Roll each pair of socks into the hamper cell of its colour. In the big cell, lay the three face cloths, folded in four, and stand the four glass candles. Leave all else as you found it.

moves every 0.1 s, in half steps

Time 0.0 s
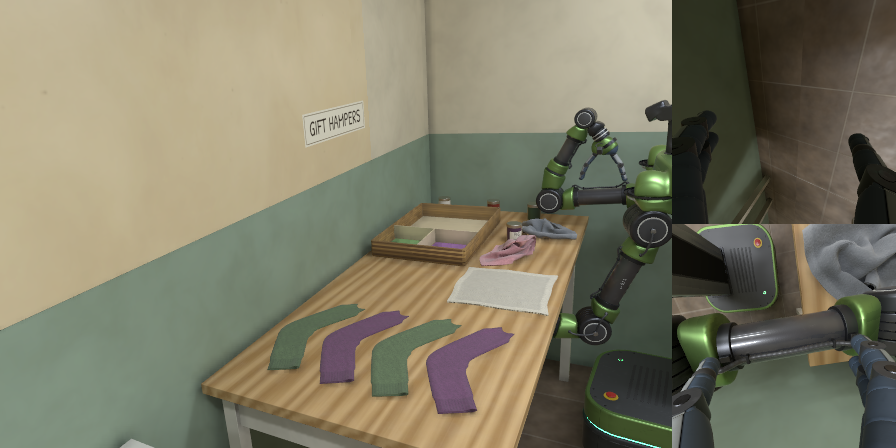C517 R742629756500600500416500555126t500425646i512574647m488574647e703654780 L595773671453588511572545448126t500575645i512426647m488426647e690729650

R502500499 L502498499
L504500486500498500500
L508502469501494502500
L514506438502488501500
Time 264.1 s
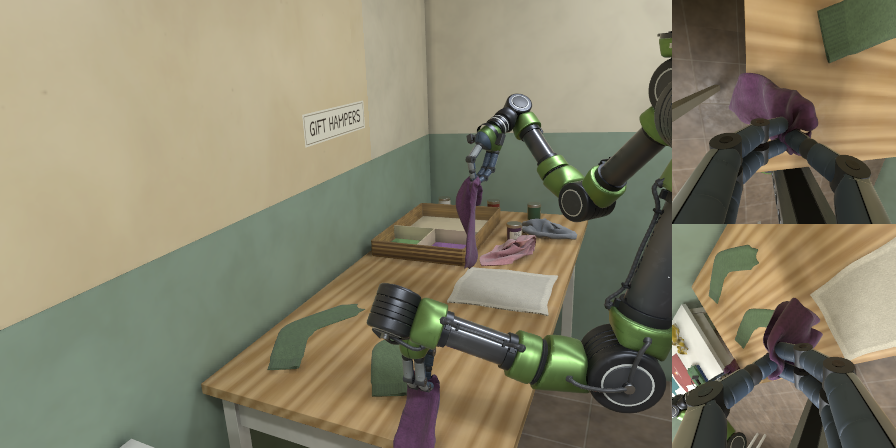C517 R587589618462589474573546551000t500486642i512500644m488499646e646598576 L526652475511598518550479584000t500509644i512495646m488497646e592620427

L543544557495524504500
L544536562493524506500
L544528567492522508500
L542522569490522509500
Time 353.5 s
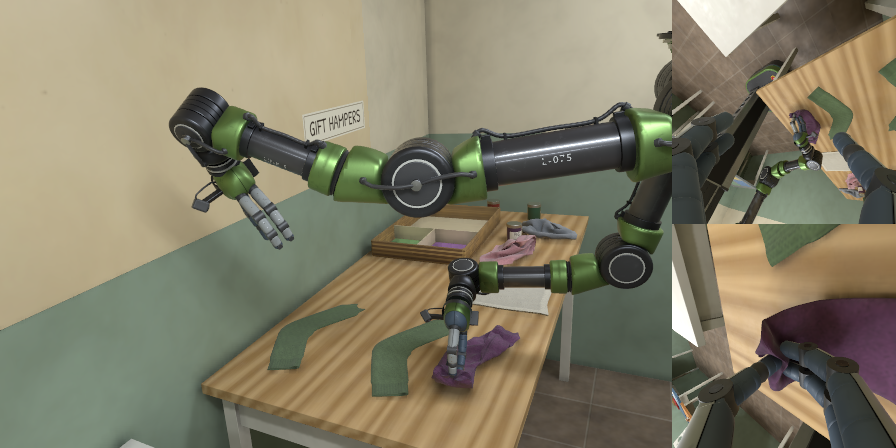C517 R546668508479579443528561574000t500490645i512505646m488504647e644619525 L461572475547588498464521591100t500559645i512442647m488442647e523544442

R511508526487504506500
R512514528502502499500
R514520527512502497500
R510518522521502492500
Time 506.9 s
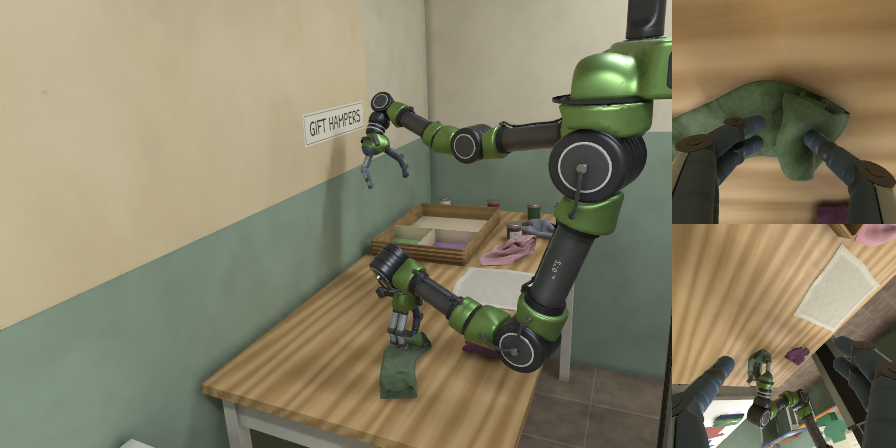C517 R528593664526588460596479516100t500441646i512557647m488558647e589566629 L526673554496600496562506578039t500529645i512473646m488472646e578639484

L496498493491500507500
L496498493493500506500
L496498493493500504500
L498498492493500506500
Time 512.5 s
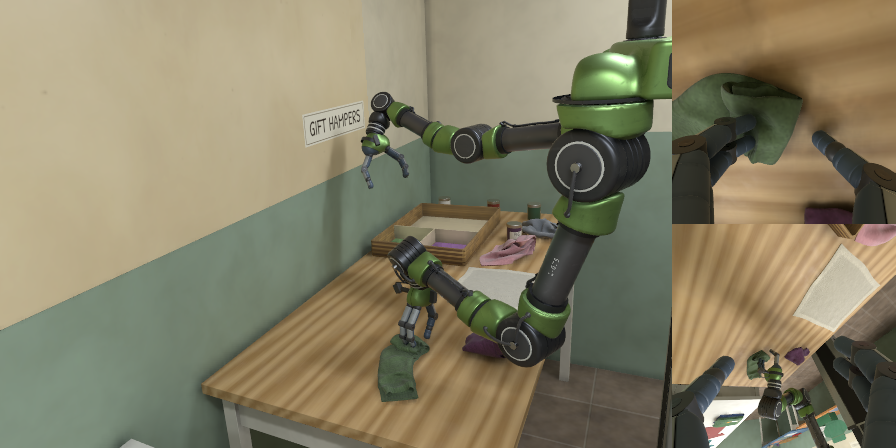C517 R528593664526588460596479516100t500441646i512557647m488558647e589566629 L534676559487598488570518569056t500537645i512464647m488464647e581639488

L499500496500500500500t500495500i500505500m500505500
L496502495499500502500t500495500i500505500m500505500
L496502493497500503500t500495500i500505500m500505500
L496502493497500503500t500495500i500505500m500505500
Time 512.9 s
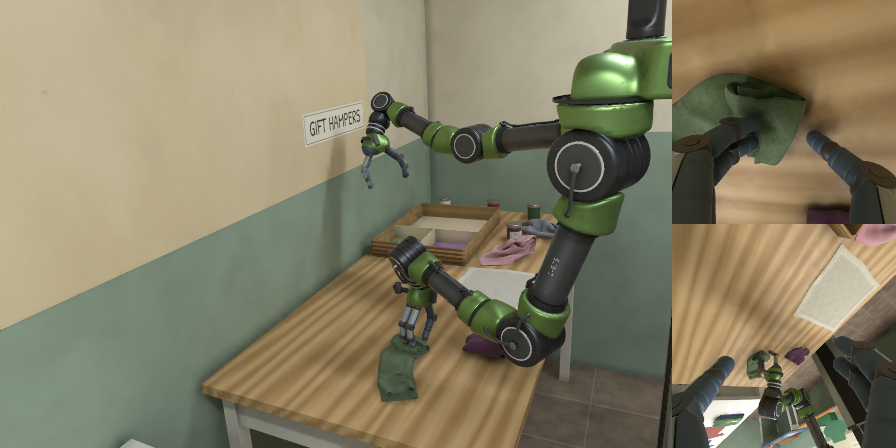C517 R528593664526588460596479516100t500441646i512557647m488558647e589566629 L534676559486598486570520569045t500531645i512469647m488468646e581639488

L495500491497500503500t500495500i500505500m500505500
L495500491495500505500t500495500i500505500m500505500
L493500491495500505500t500495500i500505500m500505500
L494502493493500506500t500495500i500505500m500505500
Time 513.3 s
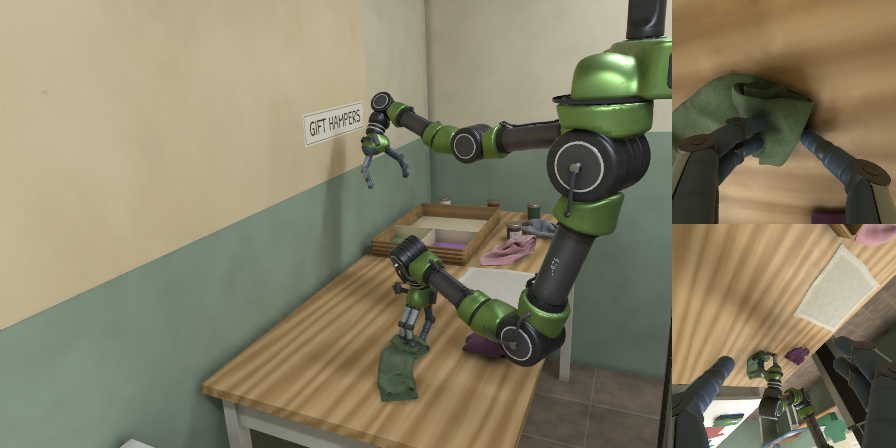C517 R528593664526588460596479516100t500441646i512557647m488558647e589566629 L533676558483597484569524568034t500525645i512475647m488473646e581639488

L496502493493500506500t500495500i500505500m500504500
L496500493492500508500t500495500i500505500m500504500
L495500491492500508500t500495500i500505500m500504500
L495500491491500511500t500495500i500505500m500504500
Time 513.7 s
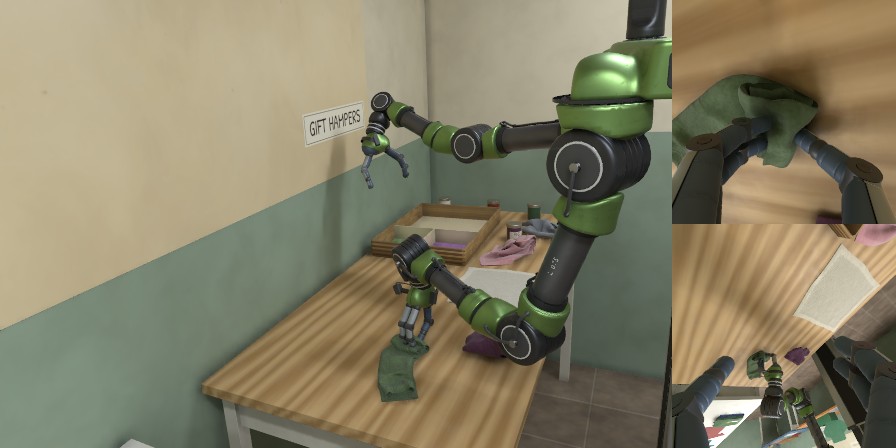C517 R528593664526588460596479516100t500441646i512557647m488558647e589566629 L532676557479596479568530567023t500519645i512480647m488477646e581639489

L496502493489500511500t500495500i500505500m500504501
L496502493487500514500t500495500i500505500m500504501
L496502495491500511500t500495500i500505500m500504501
Lt500495500i500506500m500505500
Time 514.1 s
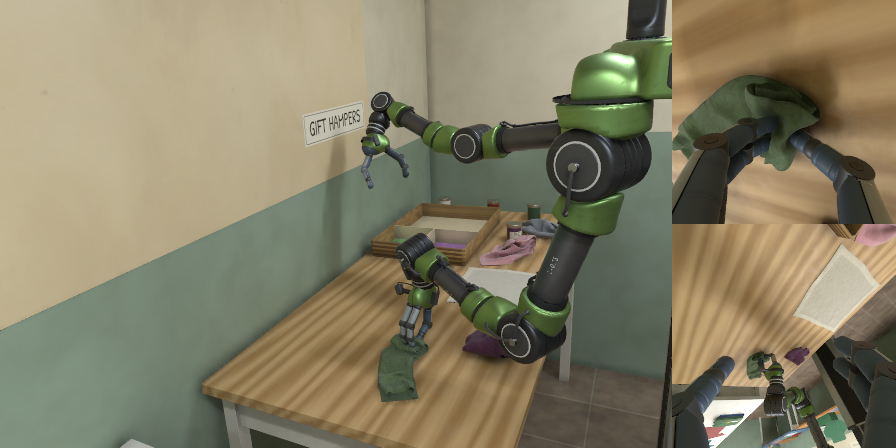C517 R529593664526588460597479516100t500441646i512557647m488558647e589566629 L531676556472592474566538565014t500514646i512485647m488481647e582639490

Lt500495500i500506500m500505500
Lt500494500i500506500m500506500
Lt500494500i500507500
Lt500496499i500507499m500507499
Lt500499499i500509499m500502499
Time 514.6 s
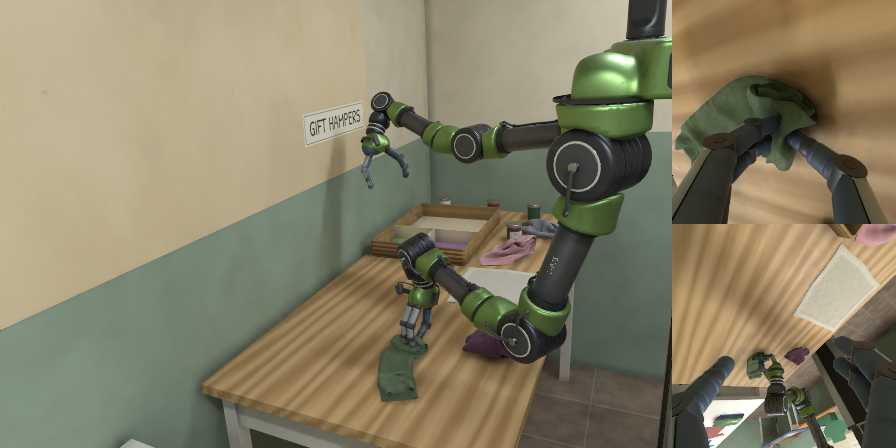C517 R528593664526588460596479516100t500441646i512557647m488558647e589566629 L531676556472592473566539565008t500512647i512489649m488484648e582639490

Lt500492497i500508497m500506498
Lt500483493i500513494m500512496
Lt500476488i500518490m500518493
Lt500477487i500520490m500519492
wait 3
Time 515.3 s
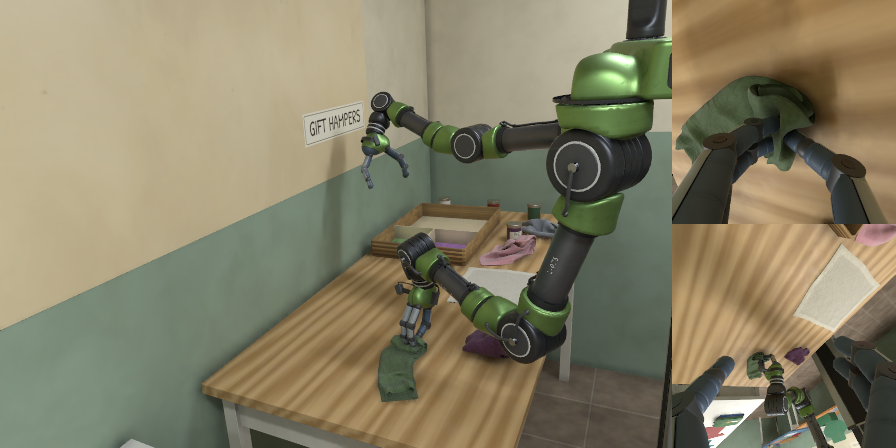C517 R528593664526588460596479516100t500441646i512557647m488558647e589566629 L531676556472592473566539565003t500507645i512489648m488486647e582639490

L501498496505500495500
L499492496511498489500
L498484494519496480500
L498478492528496473500
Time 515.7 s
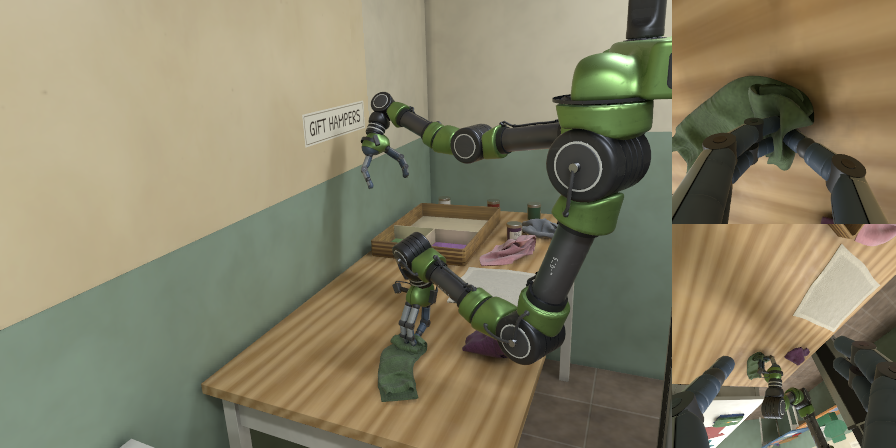C517 R528594664526588460596479516100t500441646i512557647m488558647e589566629 L531674556478595479567531567003t500507645i512489648m488486646e581639489

L498474492533494468500
L495472491535494467500
L496470493535494467500
L495470491535494467500
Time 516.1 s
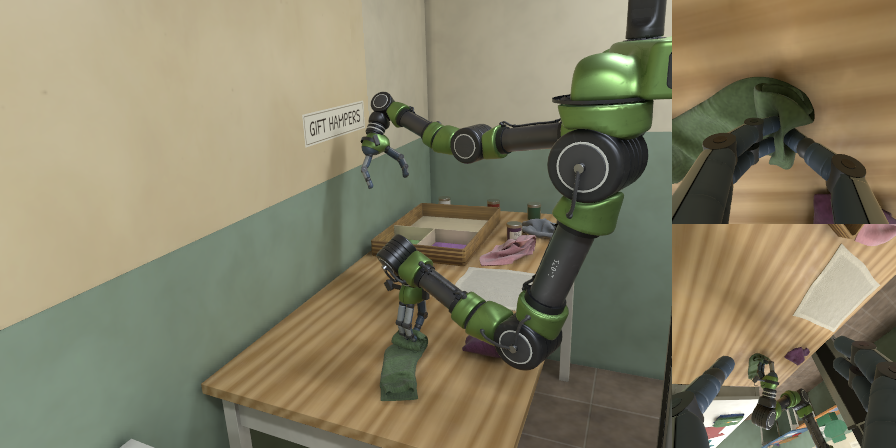C517 R528593664526588460596479516100t500441646i512557647m488558647e589566629 L530670556496600496568506573002t500507645i512489648m488487646e579639486

L495472489535492469500
L492474488536490471500
L492478486536488471500
L491480484536488471500
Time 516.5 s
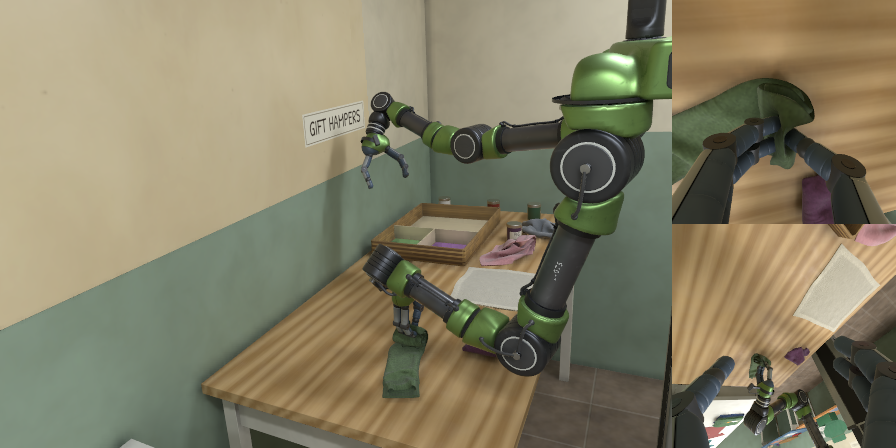C517 R528593664526588460596479516100t500441646i512557647m488558647e589566629 L530666555512598516563480575002t500508645i512489648m488488646e577640482

L491482484536486471500
L489482482536486471500
L488486480536482473500
L485492475535480478500
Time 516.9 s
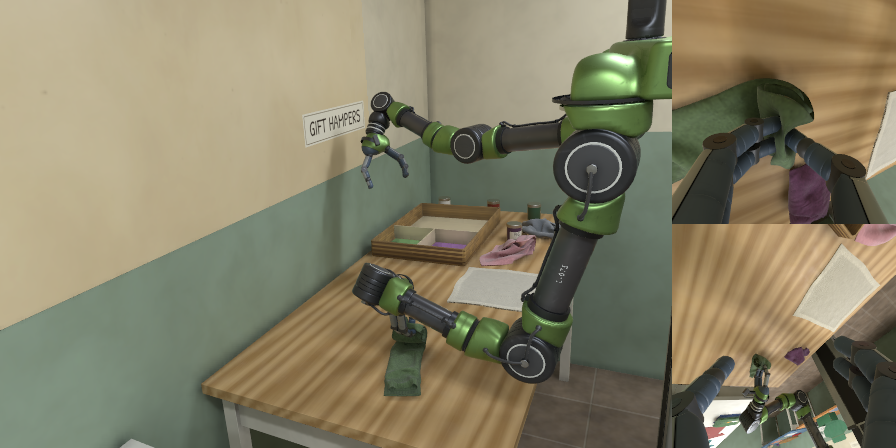C517 R528593664526588460596479516100t500441646i512557647m488558647e589566629 L528664553525590536552457574002t500508645i512489648m488488646e578640478

L483496469536476480500m500515494
L481498468536476480500
L482500466534474480500
L481502468531474483500
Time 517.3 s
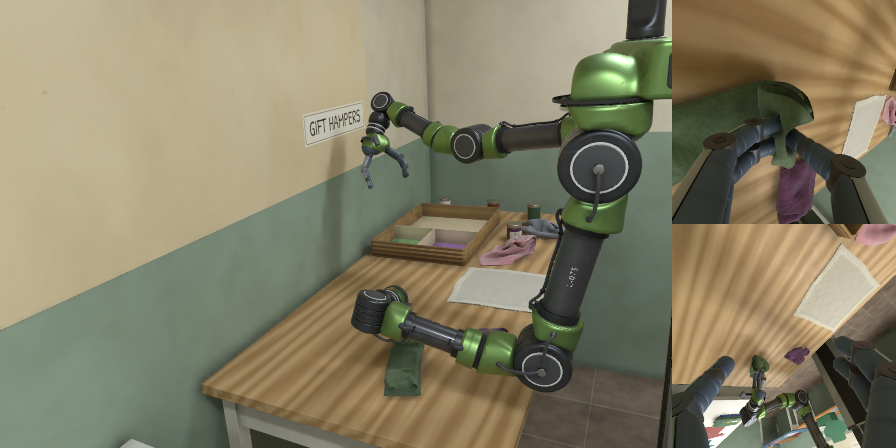C517 R528593664526588460596479516100t500441646i512557647m488558647e589566629 L525663548528578555536438570001t500507645i512490648m488488646e582642473

L483510467522474490500
L481518470513476494500
L484524471506476498500
L484526473500478500500
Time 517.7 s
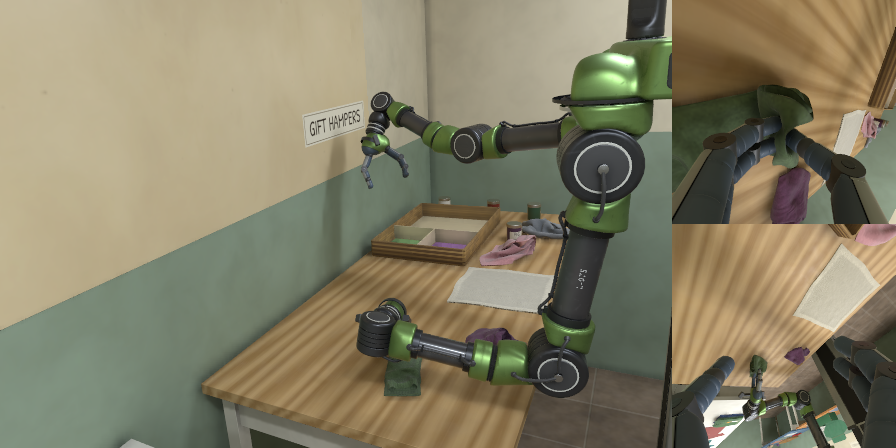C517 R528593664526588460596479516100t500441646i512557647m488558647e589566629 L522666544523573565524432569001t500507645i512490648m488489646e586643469

L491528482487482504500
L495526491473486508500
L501522498469492509500
L502518501473494508500
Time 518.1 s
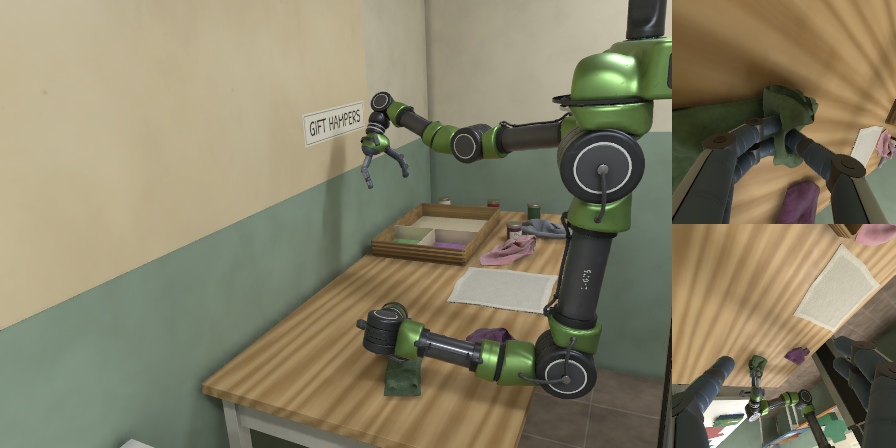C517 R528593664526588460596479516100t500441646i512557647m488558647e589566629 L521670542516581556521442578001t500507645i512490648m488489646e590643468

L502510501481496505500
hold
hold
hold
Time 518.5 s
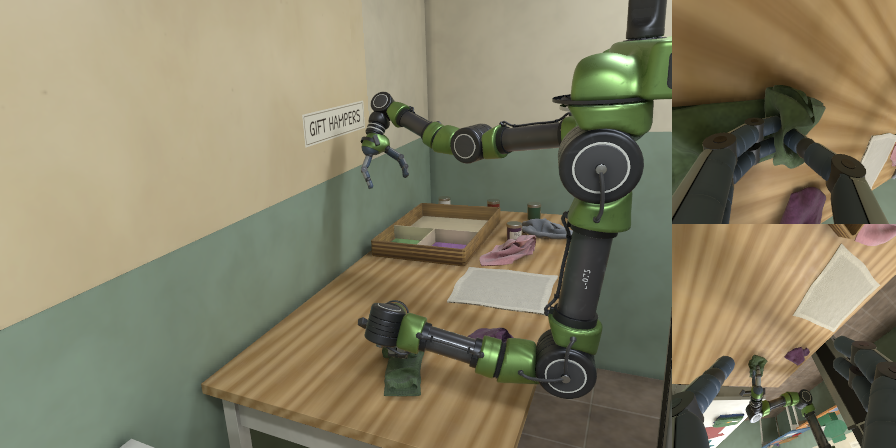C517 R528593664526588460596479516100t500441646i512557647m488558647e589565629 L521671543513585551521447582001t500507645i512490648m488488646e590643469

hold
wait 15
L501500498494500502500
L502500499487500504500
L502500501477500506500
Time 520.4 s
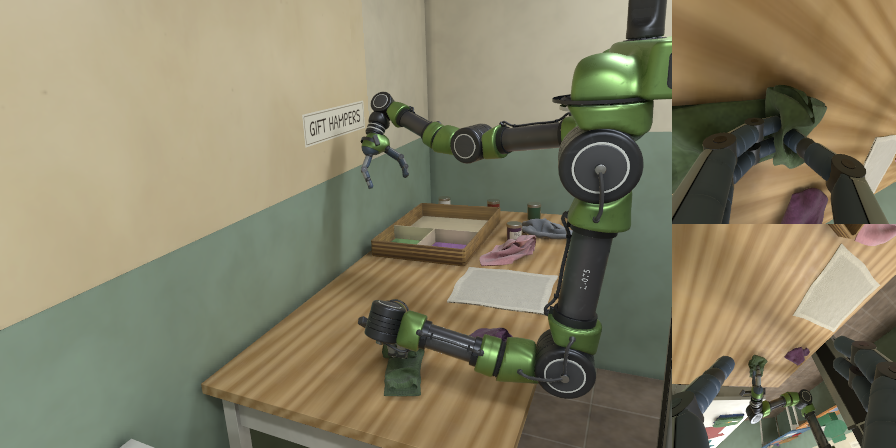C517 R528593664526588460596479516100t500441646i512557647m488558647e589566629 L521671543512587548522451584001t500507645i512490648m488488646e590643469

L501500502469500509500
L501500502463500510500
L501502502461500511500
L502502501460500511500t500480489
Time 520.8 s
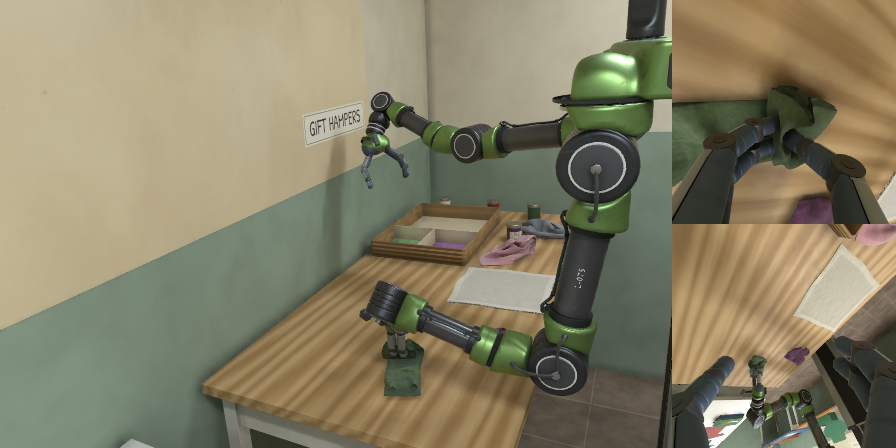C517 R528593664526588460596479516100t500441646i512557647m488558647e589566629 L521672543508595530524469592001t500507645i512489648m488488646e588643471

L502502501459500509500
L502500501465500508500
L501500502473500508500
L500500500483500505500
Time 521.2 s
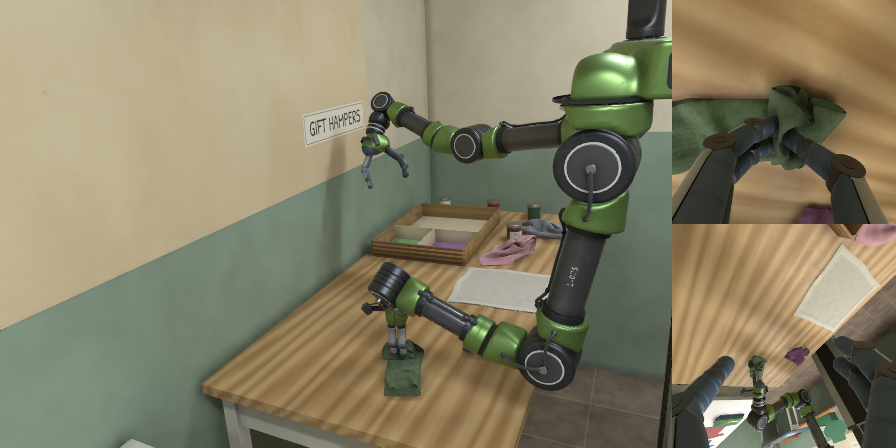C517 R528593664526588460596479516100t500441646i512557647m488558647e589566629 L521672543503599512525488596001t500506645i512489648m488488646e585642474

hold
hold
L501500498
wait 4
Lt500484491i500517492m500513494
Lt500499497i500504496m500501498
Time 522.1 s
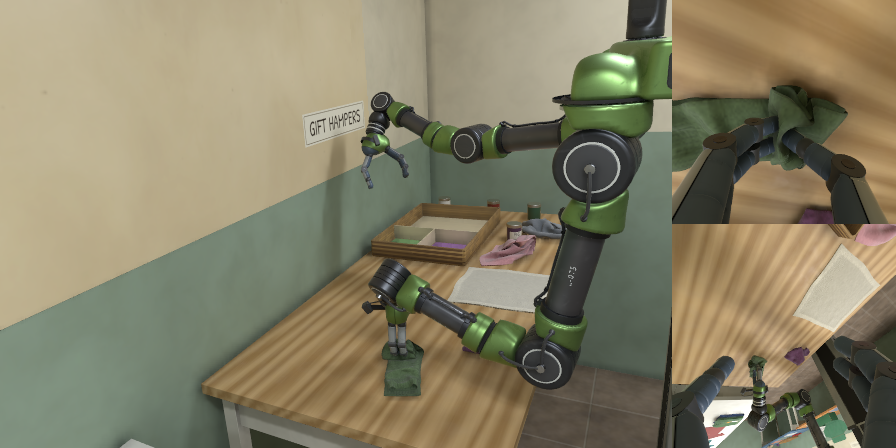C517 R528593664526588460596479516100t500441646i512557647m488558647e589566629 L521673543502600509526491596001t500506644i512489648m488488646e584642475

Lt500517501i500488499m500489500
Lt500523501i500483499m500484500
Lt500523502i500481500m500484501
Lt500515501i500490500m500491501
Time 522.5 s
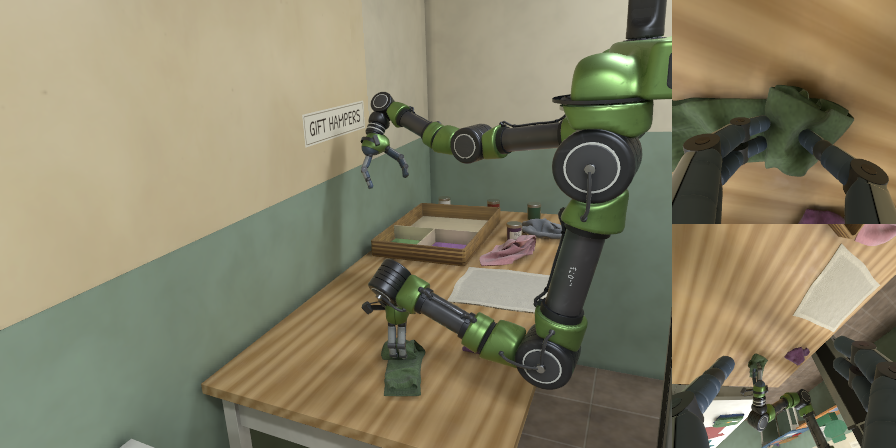C517 R528593664526588460596479516100t500441646i512557647m488558647e589566629 L521673543502600509525491596035t500527645i512475647m488474646e585642475

Lt500504500m500497500
Lt500499500
hold
Lt500498500
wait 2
L501498498498500501500
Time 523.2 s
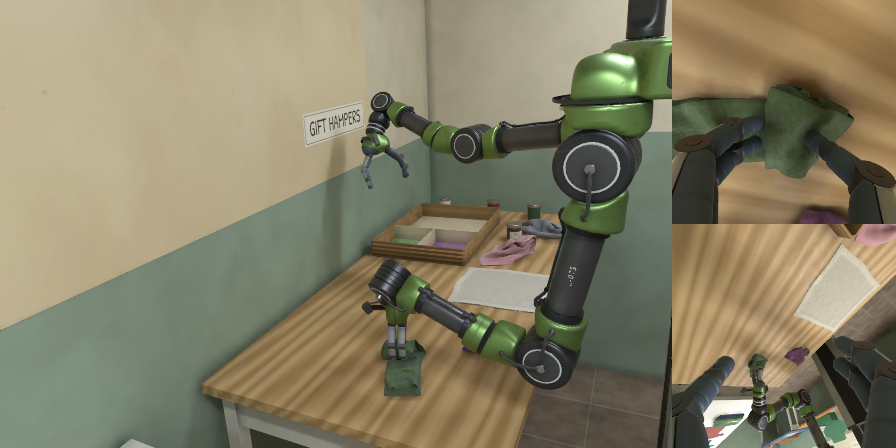C517 R528593664526588460596479516100t500441646i512557647m488558647e589566629 L521673543502600509525491596042t500530646i512471647m488471646e585642475

L501498496492500502500
L500498494488500503500
L498498494485500504500
L498498494483500505500
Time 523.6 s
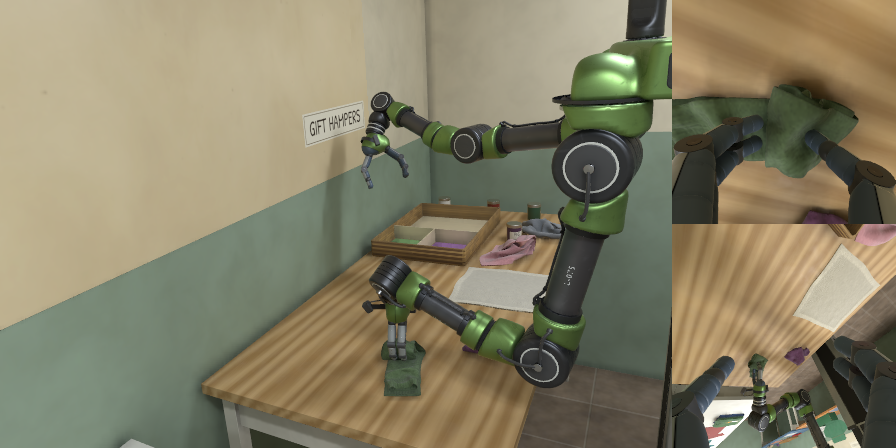C517 R528593664526588460596479516100t500441646i512557647m488558647e589566629 L521673542501600502526498597042t500530646i512471647m488471646e584642475

L500498492483500505500
L500498492485500504500
L500498492487500504500
L500498492488500503500
